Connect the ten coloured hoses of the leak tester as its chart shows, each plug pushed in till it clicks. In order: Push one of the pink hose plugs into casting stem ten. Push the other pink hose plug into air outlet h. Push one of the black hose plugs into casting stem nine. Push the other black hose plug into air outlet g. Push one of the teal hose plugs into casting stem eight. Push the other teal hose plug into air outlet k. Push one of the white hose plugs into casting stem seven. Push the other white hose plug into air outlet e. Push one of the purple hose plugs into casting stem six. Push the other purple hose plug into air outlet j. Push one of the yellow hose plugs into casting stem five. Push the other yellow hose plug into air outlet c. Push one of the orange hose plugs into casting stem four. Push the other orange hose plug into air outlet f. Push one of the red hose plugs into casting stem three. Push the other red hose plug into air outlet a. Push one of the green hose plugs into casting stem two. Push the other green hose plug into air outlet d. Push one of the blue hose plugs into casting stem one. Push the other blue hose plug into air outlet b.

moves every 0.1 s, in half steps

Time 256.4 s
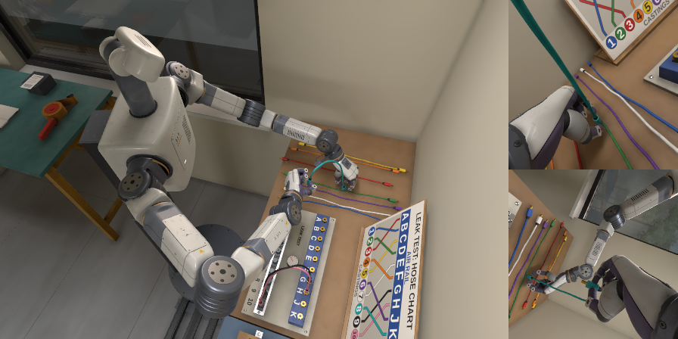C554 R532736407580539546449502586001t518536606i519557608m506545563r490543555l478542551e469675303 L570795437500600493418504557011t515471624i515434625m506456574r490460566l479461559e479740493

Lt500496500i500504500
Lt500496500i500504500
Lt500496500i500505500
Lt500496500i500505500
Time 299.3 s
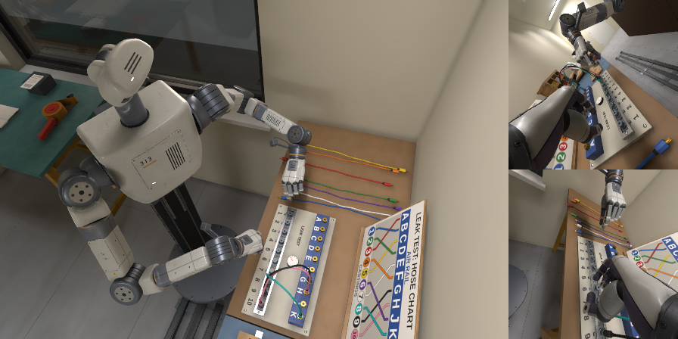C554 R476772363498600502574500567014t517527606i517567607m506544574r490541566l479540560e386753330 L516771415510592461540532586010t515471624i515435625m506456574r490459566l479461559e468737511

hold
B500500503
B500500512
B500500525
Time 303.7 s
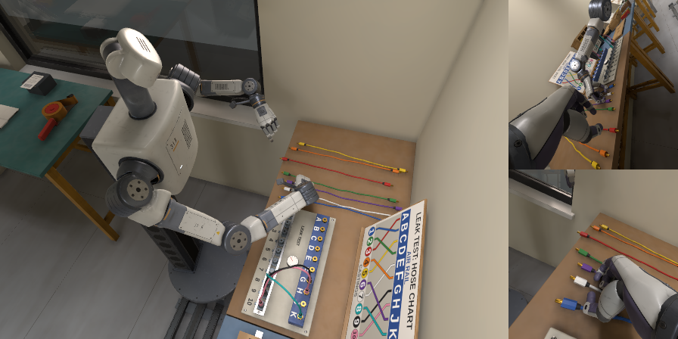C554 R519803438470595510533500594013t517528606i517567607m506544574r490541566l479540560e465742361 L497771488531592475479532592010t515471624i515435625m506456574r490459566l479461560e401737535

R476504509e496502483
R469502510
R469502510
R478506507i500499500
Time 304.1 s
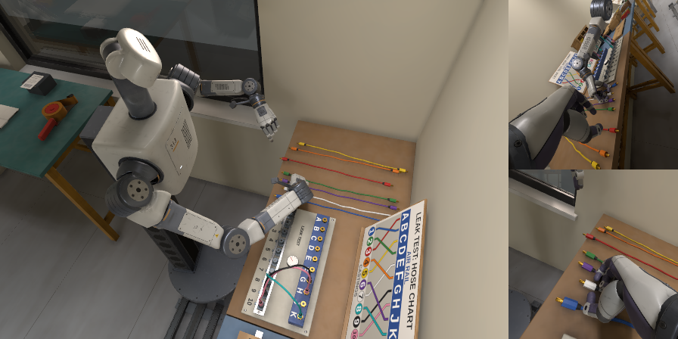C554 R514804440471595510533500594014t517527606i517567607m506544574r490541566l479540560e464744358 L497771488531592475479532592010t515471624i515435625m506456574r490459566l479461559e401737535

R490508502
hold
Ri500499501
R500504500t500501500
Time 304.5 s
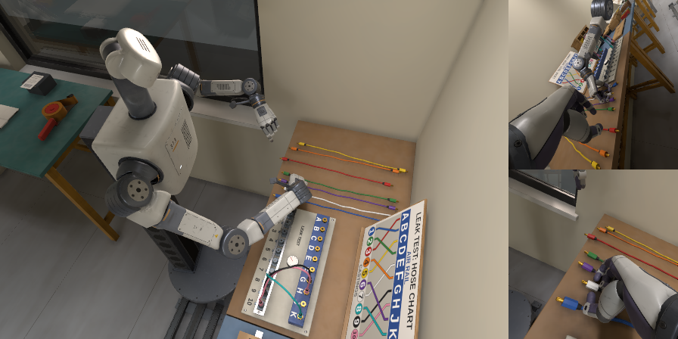C554 R513804440471595510533500594013t517527606i517566608m506544574r490541566l479540560e463744358 L497771488531592475479532592010t515471624i515435625m506456574r490459566l479461560e401737535

hold
hold
hold
hold
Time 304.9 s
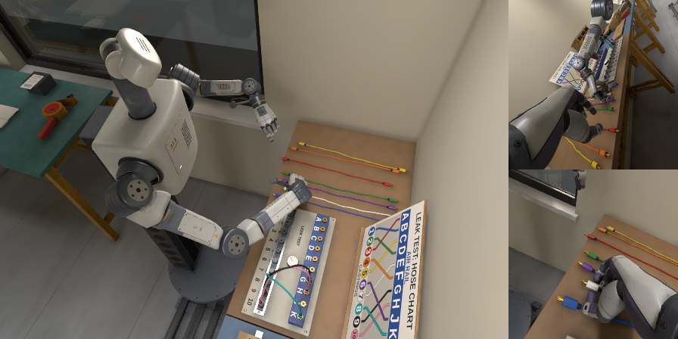C554 R513804440471595510533500594013t517527606i517566608m506544574r490541566l479540560e463744358 L497771488531592475479532592010t515471624i515435625m506456574r490459566l479461560e401737535

Rt501504500i501496500 Lt500504500i500497500
Rt501505500i501494500 Li500496500
Rt500505500
Ri501494500
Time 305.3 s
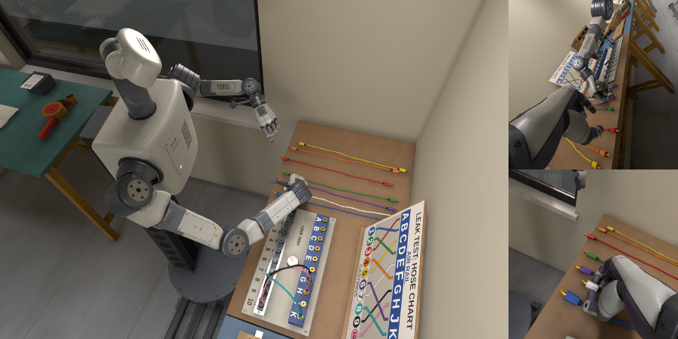C554 R513804440471595510533500594007t518531607i518561608m506544574r490541566l479540560e463744358 L497771488531592475479532592016t515475624i515431625m506456574r490459566l479461560e401737535

Ri500494500
Rt500502500
Rt500502499i500497498
Rt501513493i503486491m500500498r500500498l500500498
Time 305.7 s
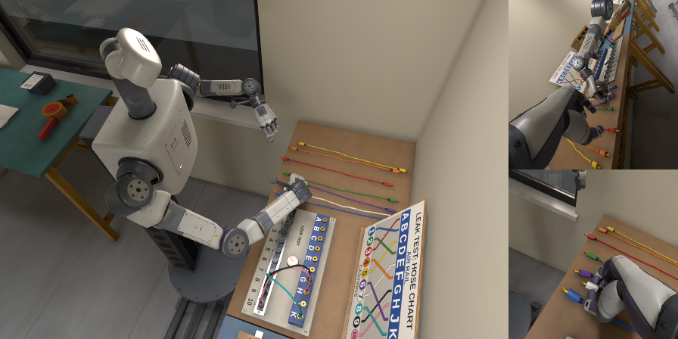C554 R513804440471595510533500594004t518532607i518558608m506544574r490541566l479540560e463744358 L497771488531592475479532592016t515475624i515431625m506456574r490459566l479461560e401737535

Rt503523486i505478484m500500497r500500497
Rt504527482i506475481m500500497l500500497
Rm500500497r500500497
R498484499i506475480m500500497r500500497l501500498 L510500495499500502500
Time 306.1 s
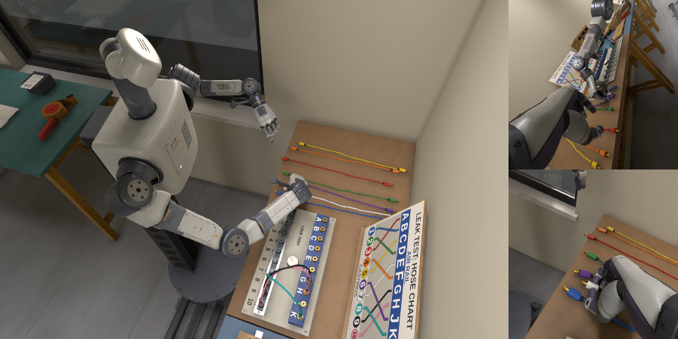C554 R513804440471595511533500594001t518534606i519557608m507544570r491540563l479540556e463744358 L497771488531592475479532592016t515475624i515431625m506456574r490459566l479461560e401737535

R498460499498500499500m500500497l501501498 L522500490499498504500
R501432498501498490500t504526481i507474479m500500497r500500497l500501498 L537500482500496506500
R501414498503492481500 L545500479499494507500
R501408496504488471500m500500497r499500497l500500498 L555500474498494509500
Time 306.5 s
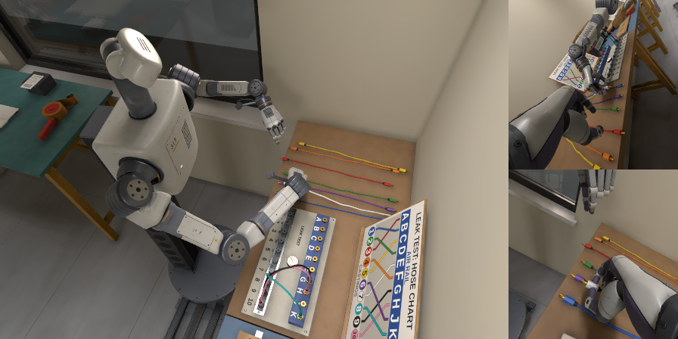C554 R513791440479597511530496595000t518535606i518557608m507544567r491540560l479541554e464743352 L505771484528593475475532592016t515475624i515431625m506456574r490459566l479461559e408739537

R498412496505486467500 L560500471498494509500
R498418496506484463500m500500497r500501498l500501498 L565500469499494510500
R498420496506484463500 L566500467499494510500
R498420496505484461500 L567500469498494511500
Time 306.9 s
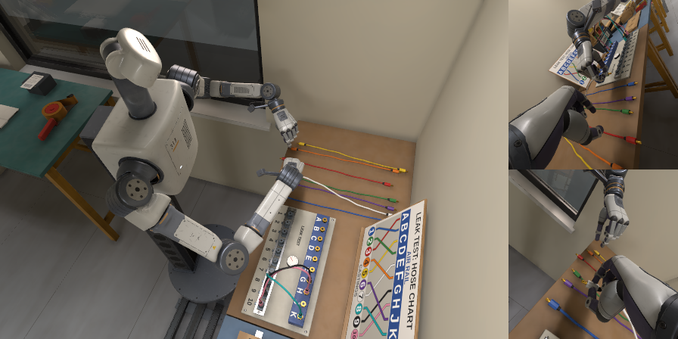C554 R514776439500599513520488597000t518535606i518557608m507544564r490541557l478541552e464740344 L516771479523594475470531590016t515475624i515431625m506456574r490459566l479461560e423741537

R498424496506484463500m500501499r499501499l500501499 L567500469496494510500
R500428494506484463500 L567500469496494510500
R500432494506484463500 L566500467498492509500
R500438494505484461500r500501499 L566500467499492510500
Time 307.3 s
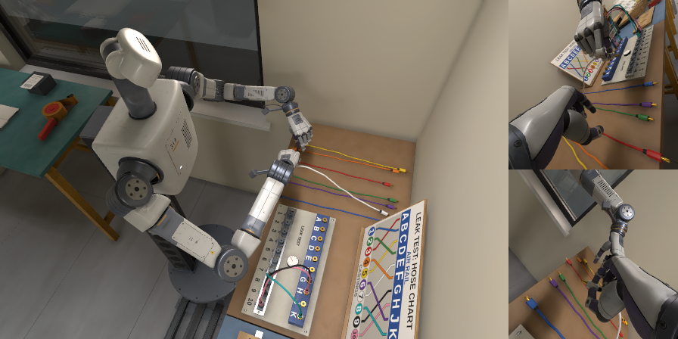C554 R515760439526595518503480598001t518535606i518557608m507545563r490542556l478542551e464737338 L530771472516595474463530588016t515475624i515431625m506456574r490459566l479461560e439743534

R500442494505484461500e500482470 L566500467499494510500
R500446494505484461500 L566500467498494511500
R500452494506484463500 L566500467496494510500
R498460496506484463500 L566500467498492509500
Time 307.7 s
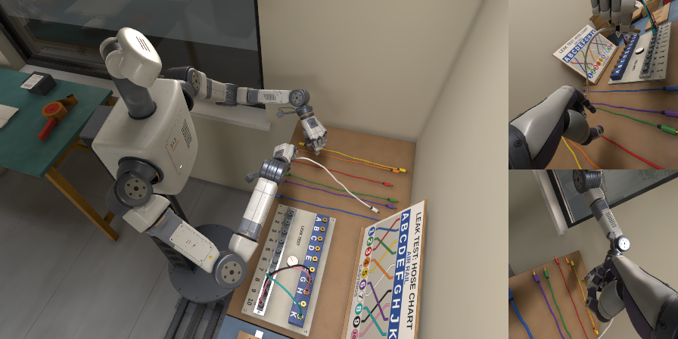C554 R515750438547584526487478597001t518535606i518557608m507545563r490543556l478542551e464734332 L543772466510596473458529586016t515475624i515431625m506456574r490459566l479461560e453744527

R500462494506484463500 L566500467499494510500
R500466494506484463500 L566500467499494510500
R501468493506484463500 L566500467499494510500
R502470494505486461500 L562500469498492509500
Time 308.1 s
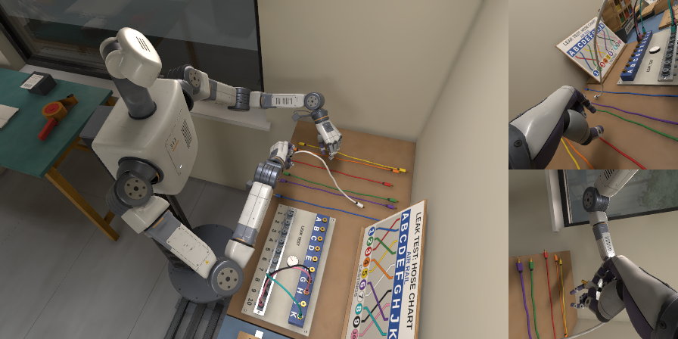C554 R516742437564569534471480594001t518535606i518557608m507545563r490543556l478542551e462733327 L556772459504596473452526584016t515475624i515431625m506456574r490459566l479461560e466744518

R502470494506486460500 L559500472498492509500
R500470494507484461500 L554500475498494509500
R501472493506484463500 L550500477499496507500
R502476494505486467500 L543500479500496506500
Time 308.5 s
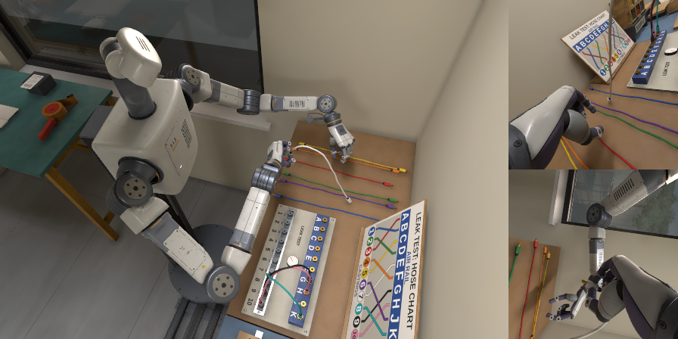C554 R517736436575549544457485589001t518535606i518557608m507545563r490543556l478542551e460731322 L566772455499596471448524582016t515475624i515431625m506456574r490459566l479461559e477741510

R503484497504488471500 L537500482500496506500
R503500497503490476500 L532500485499496504500
R501516498503492481500 L526500488
R501518498502496489500 L517500493499498502500
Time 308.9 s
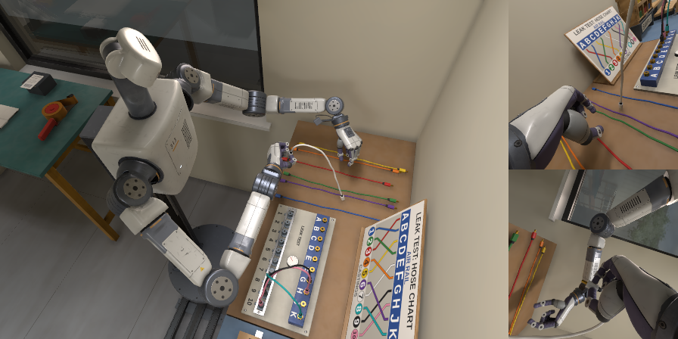C554 R517736436579536550450490586001t518535606i518557608m507545563r490543556l478542551e459729319 L572772452497596471445523580016t515475624i515431625m506456574r490459566l479461560e483738504

L508500497
R500502500
hold
hold
R500474500 L499500513502498504500
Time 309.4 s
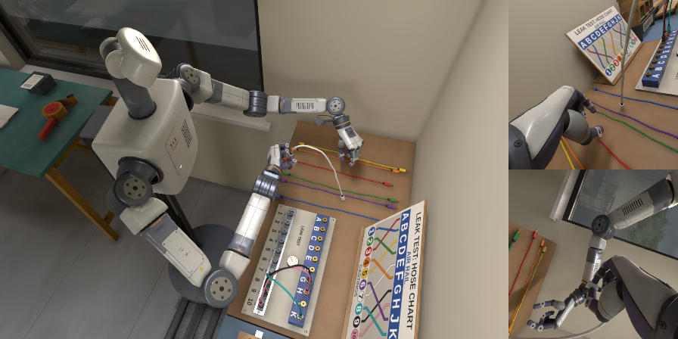C554 R518737436579535550450491586001t518535606i518557608m507545563r490543556l478542551e458729318 L572772451497595470445523580016t515475624i515431625m506456574r490459566l479461559e484738504

R507448501500502503500 L500500524503496508500
R534434504503510508500 L502500537502492513500
R561444506504518517500 L501500544502490515500
R581450508507524522500 L502500549502490515500
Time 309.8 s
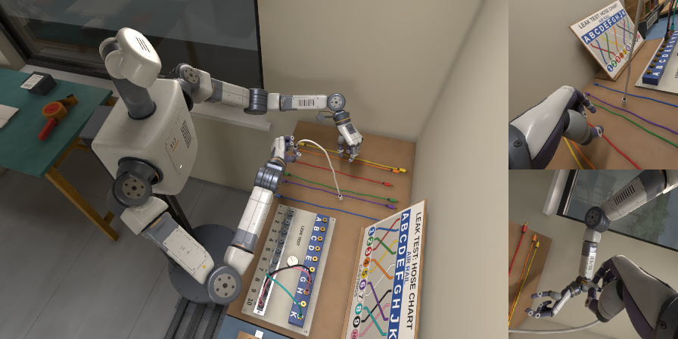C554 R523726436580539546456487589001t519535606i518557608m507545563r490543556l478542551e463727321 L572772457491595472440518578016t515475624i515431625m506456574r490459566l479461560e485736506

R590454507507528525500 L505500552504490517500
R590458507507528525500 L505502549504490517500
R590456507507528522500 L503500545504492517500
R584456507507526522500 L500500540504492514500
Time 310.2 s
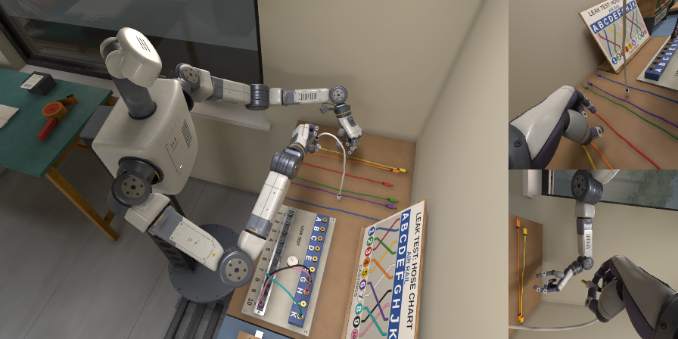C554 R541718437579551533475476594001t519535606i518557608m507545563r490543556l478542551e471724332 L572772467482595473434509574016t515475624i515431625m506456574r490459566l479461559e487733508

R580460506506526521500 L501500538502492513500
R570464506505522518500 L502500534502494510500
R560472505505520515500 L502500528502496510500
R548476503504516511500 L500500521503496508500
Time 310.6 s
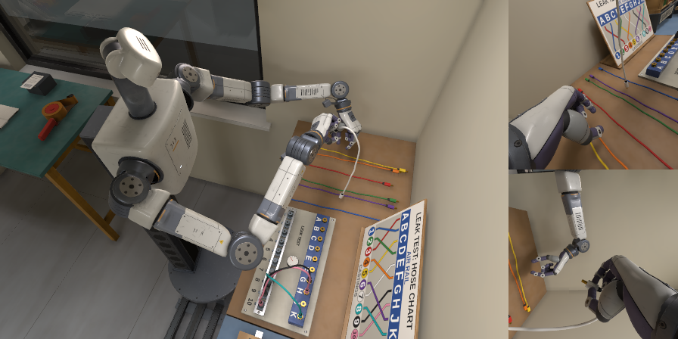C554 R555711438576560524493471595001t519535606i518557608m507545563r490543556l478542551e478718341 L572772474476593473430503571016t515475624i515431625m506456574r490459566l479461559e488730509

R538482502502512510500 L501500517502496507500
R521488500 L501500511
hold
R500500500
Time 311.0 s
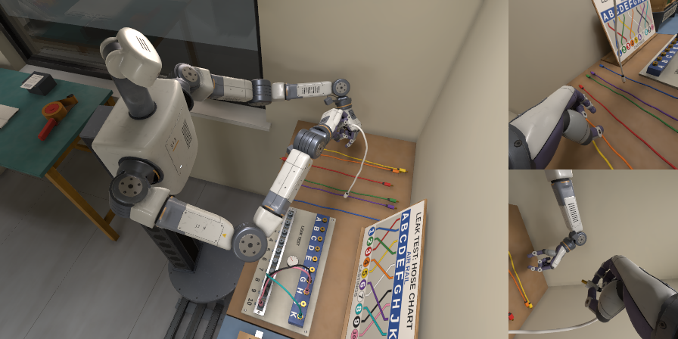C554 R560709438575563520500469595001t519535606i518557608m507545563r490543556l478542551e481716345 L573772477474593473429500570016t515475624i515431625m506456574r490459566l479461559e489728510

hold
hold
hold
hold
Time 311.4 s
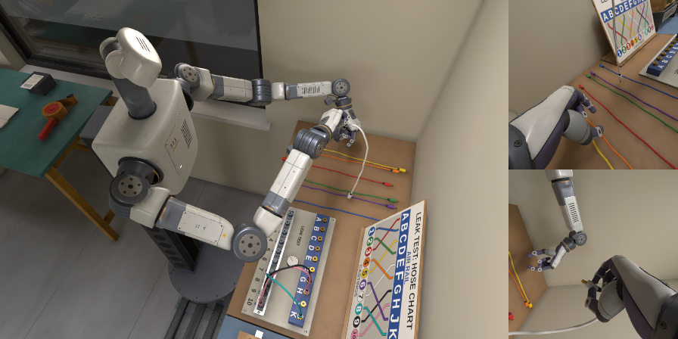C554 R560709438575563520500469595001t519535606i518557608m507545563r490543556l478542551e481716345 L572772476474593473429500570016t515475624i515431625m506456574r490459566l479461560e489728510

hold
L498498499
hold
hold
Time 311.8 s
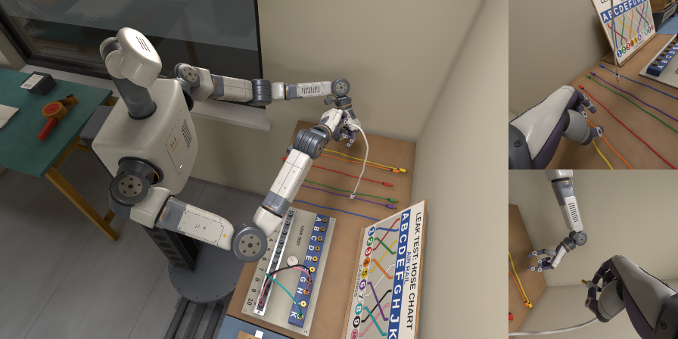C554 R560709438575563520500469595001t519535606i518557608m507545563r490543556l478542551e481716345 L572772476474593474429500570016t515475624i515431625m506456574r490459566l479461560e489729510

hold
hold
R497524500
R493548502500502500500
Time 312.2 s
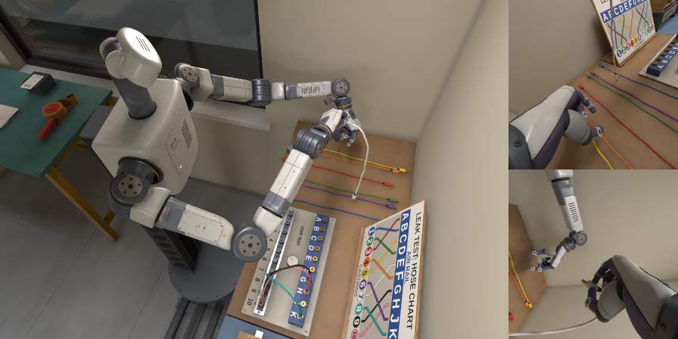C554 R560710438575563520500469595001t519535606i518557608m507545563r490543556l478542551e480716345 L572772476474593473429500570016t515475624i515431625m506456574r490459566l479461560e489729510

R492572503
R488576505500502497500
R474574509498500493500
R456560514496500489500
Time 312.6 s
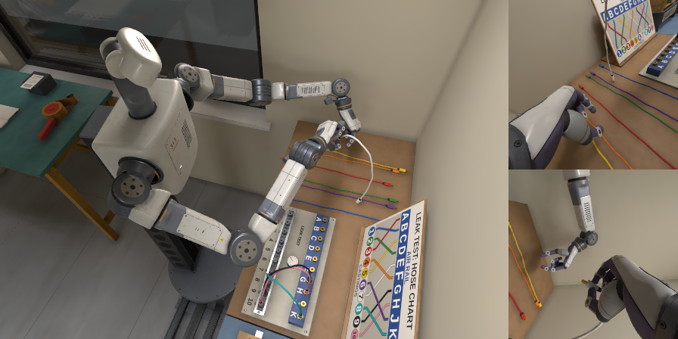C554 R557725439576562519500470595001t519535606i518557608m507545563r490543556l478542551e475725344 L572772476474593473429500570016t515475624i515431625m506456574r490459566l479461560e489729510

R438536522493500483500 L500500500
R425514527493500481500
R420498531493500478500
R421494529491500476500
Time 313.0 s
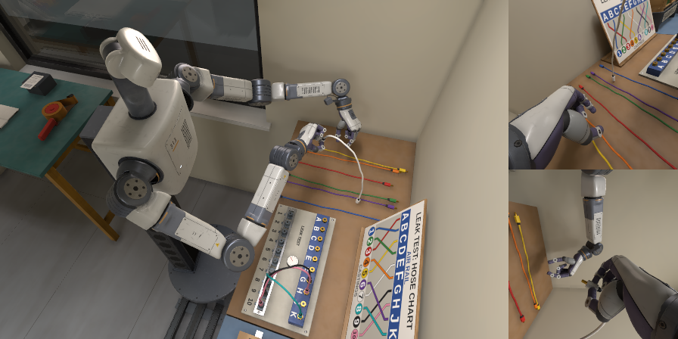C554 R544728444583553517497474596001t519535606i518557608m507545563r490543556l478542551e468736345 L572772476474593473429500570016t515475624i515431625m506456574r490459566l479461559e489728510

R424500526491500476500
R432508523493500481500
R451522516495500485500
R472530510495500490500
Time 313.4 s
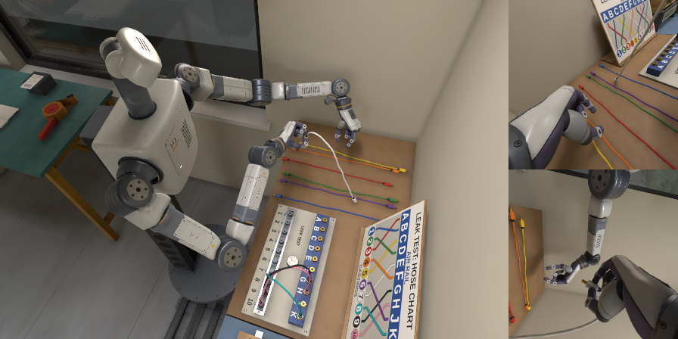C554 R531729448590542515494479598001t519535606i518557608m507545563r490543556l478542551e461744348 L572772476474593473429500570016t515475624i515431625m506456574r490459566l479461560e489728510

R488526505497500495500
hold
hold
R500500500
hold
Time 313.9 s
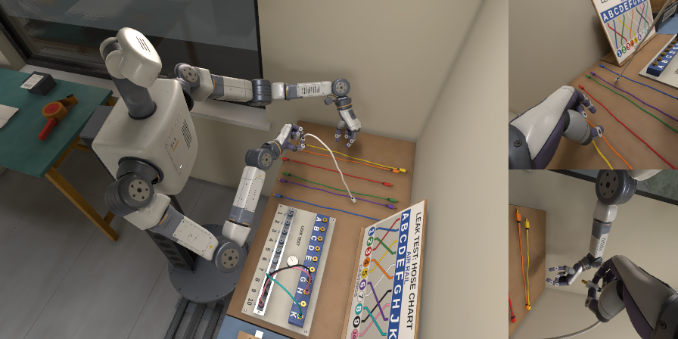C554 R530732449591540514493481598001t519535606i518557608m507545563r490543556l478542551e458746348 L572772476474593473429500570016t515475624i515431625m506456574r490459566l479461560e489728510

L503504484500500494500
L510512453496500486500
L515522420494500476500
L518526401494500471500
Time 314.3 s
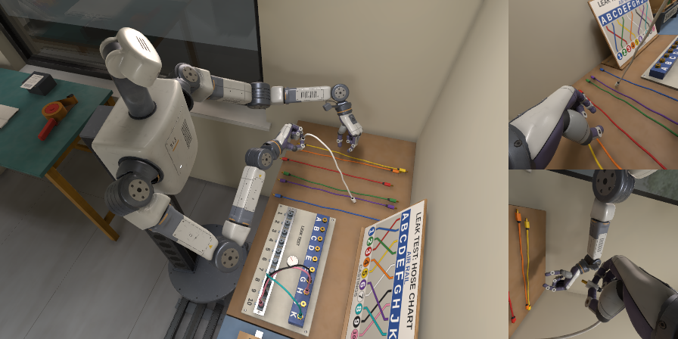C554 R530733449591540514493481598001t519535606i518557608m507545563r490543556l478542551e458746348 L574774469481594472429507570016t515475624i515431625m506456574r490459566l479461560e488732507

L520528392494498465500
L523528392494498465500
L522530394492500466500
L519528400492500469500
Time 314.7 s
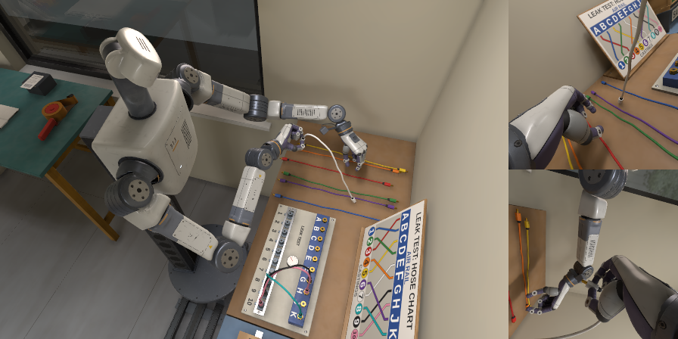C554 R529732449591540514493481598001t519535606i518557608m507545563r490543556l478542551e458746348 L579780448503595468432525569016t515475624i515431625m506456574r490459566l479461560e484740498

L514534408494500473500
L505544425496498480500
L498550439
L491550452498500496500
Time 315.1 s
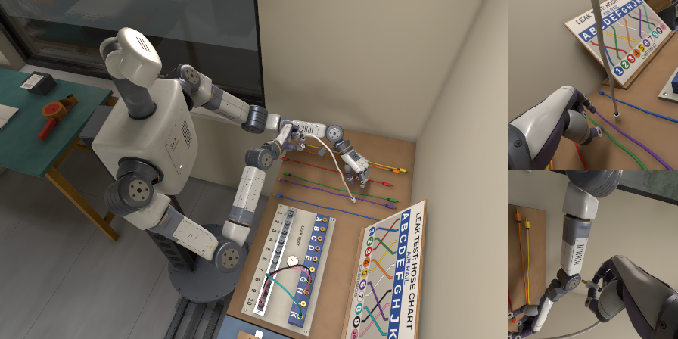C554 R530733449591540514493481598001t519535606i518557608m507545563r490543556l478542551e458746348 L581788432515592465436536568016t515475624i515431625m506456574r490459566l479461560e483745488

L486542461
L481534467
L481522473
R500500500 L484514478
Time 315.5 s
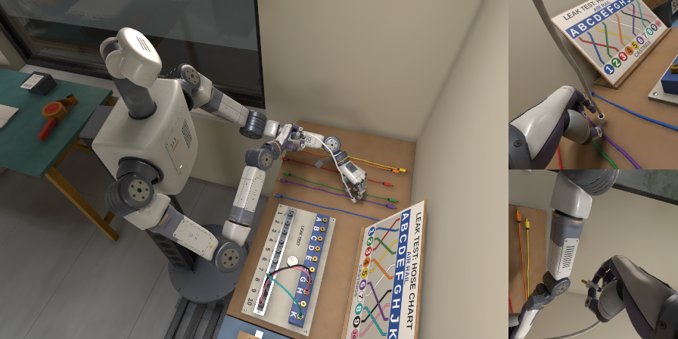C554 R530733449591540514493481598001t519535606i518557608m507545563r490543556l478542551e458746348 L578795425516592465437537568016t515475624i515431625m506456574r490459566l479461560e481747483

L489508485
hold
hold
hold
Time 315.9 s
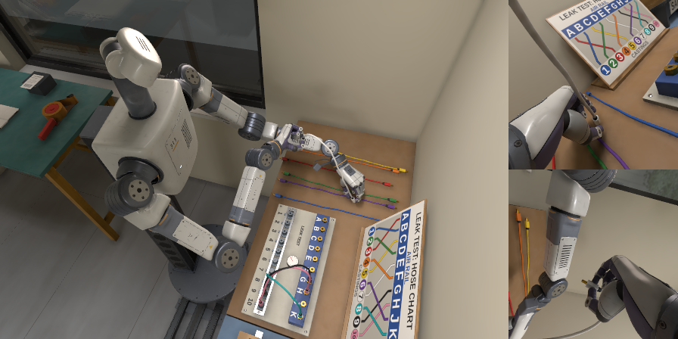C554 R530733449591540514493481598001t519535606i518557608m507545563r490543556l478542551e458746348 L577796423516592465437537568016t515475624i515431625m506456574r490459566l479461560e480748482

L500500500t500494500i500504500
hold
Lt500494500i500505500
Lt500495500i500505500
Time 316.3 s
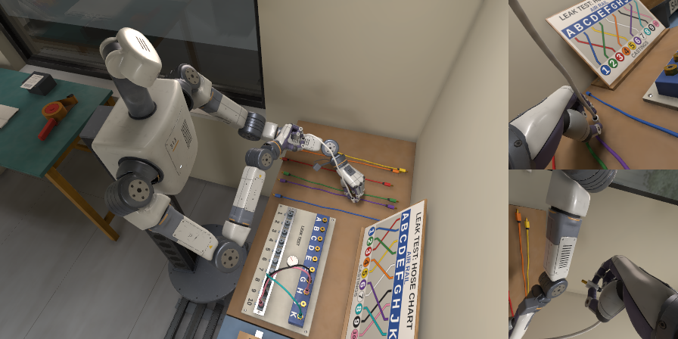C554 R530733449591540514493481598001t519535606i518557608m507545563r490543556l478542551e458746348 L577796423516592465437537568008t515469625i515435625m506456574r490459566l479461560e480748482

Lt500496500i500505500
Lt500495500i500505500
Lt500495500i501505500
Lt500497499i500503499
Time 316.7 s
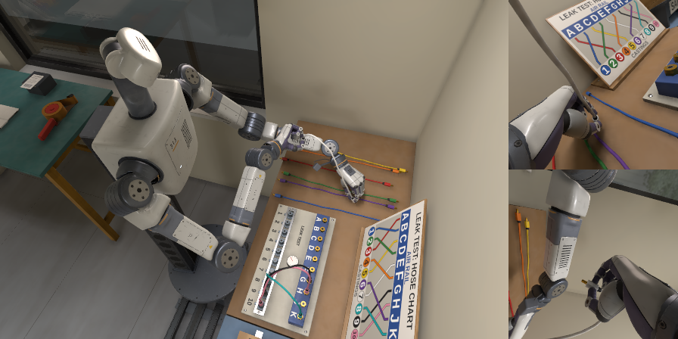C554 R530733449591540514493481598001t519535606i518557608m507545563r490543556l478542551e458746348 L577795423516592465437537568003t515466625i516439626m506456574r490459566l479461560e480748482

Lt501492497i502508497m500500498r500500498l500500499
Lt501487495i502513495m500500497r500500497l500500497
Lt501486495i502513495m500500497
Lt502486495i502513495m500500497r500500497l501500497
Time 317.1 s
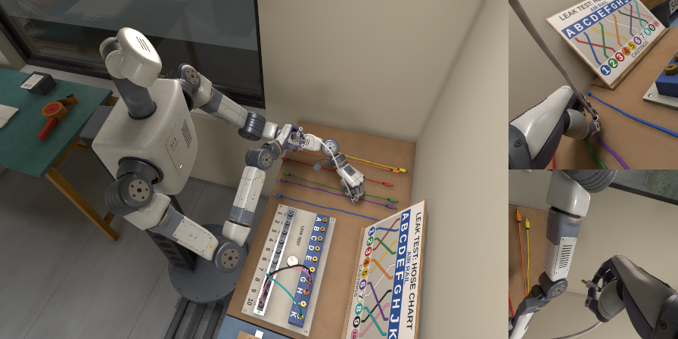C554 R530733449591540514493481598001t519535606i518557608m507545563r490543556l478542551e458746348 L577796423516592465437537568001t514464624i516440625m506456571r490460564l479460557e480748482

Lm500500497r500500497l501499498
Lm500500497l501499498
Lm500500497r500500497l500500498
hold
R496506489500502500500 L500486500t503487496m500500497r500499497l500500498
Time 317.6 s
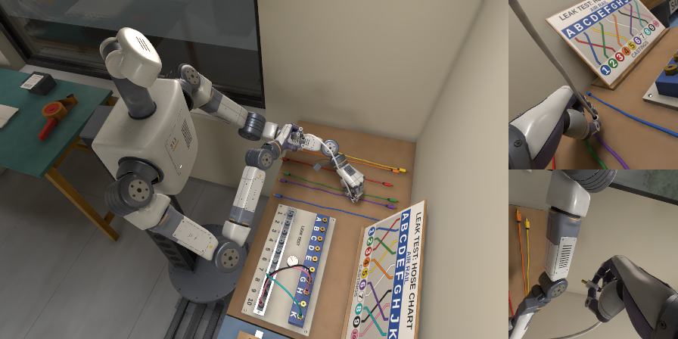C554 R530733449591540514493481598001t519535606i518557608m507545563r490543556l478542551e458746348 L577796423516592465437537568001t514464624i516440625m507456567r490460560l479460554e480748482

R491514468498504499500 L500462500
R485526439495506496500 L492436488502500501500m500500497r500499497l500499498
R479536415492508493500t502526481i507473478e445520435 L477420466503502508500
R474546397490510494500e430518422 L458414439505506515500
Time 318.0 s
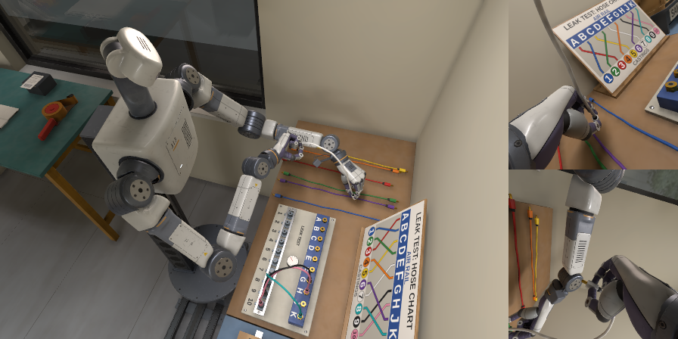C554 R527737439592538510496483599001t518535606i518557608m507545563r490543556l478542551e452749340 L575785421514593465436535569001t515464624i516440625m507456564r490459557l478459552e479748485

R469550387490510494500e418512414 L442418417506508521500m500499499r500499499l500499499
R470552380488510492500 L433432401507508525500
R470554377488512492500 L427450393507508528500e528480471
R468552382490512494500 L427464393507510528500e538468475
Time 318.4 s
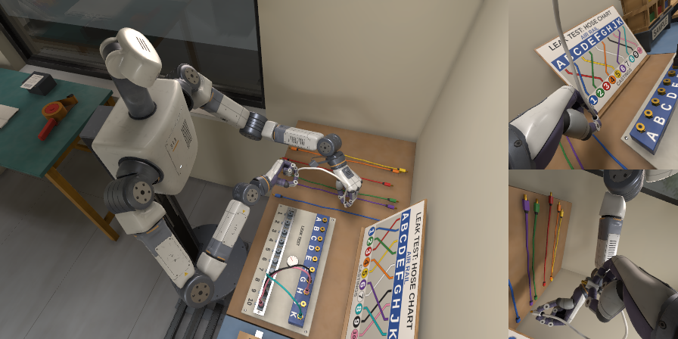C554 R521747415594534501502491600001t518535606i518557608m507545563r490543556l478542551e435750323 L562772403498595469436522573001t515464624i516440625m507455563r490458556l478458551e483746481

R470550389490512494500 L427476398507510528500e538466469
R474548400490510494500 L433480404506510527500e528474453
R477542411491508495500 L438484413506508524500e518482444
R479536421493508496500 L447486424506506521500
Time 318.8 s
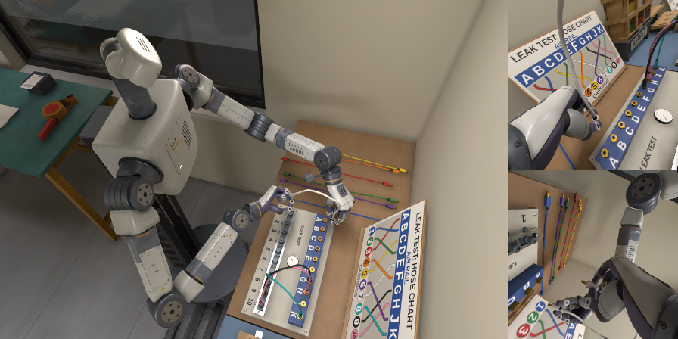C554 R516756395595530493509497600001t518535606i518557608m507545563r490543556l478542551e417746311 L548768384479594475438507578001t515464624i516440625m507455563r490458556l478458551e488740473

R483528432494506495500 L456488438504506517500
R488522453495506496500 L469492457504504511500
R494512476 L484496478
L497500495500500503500
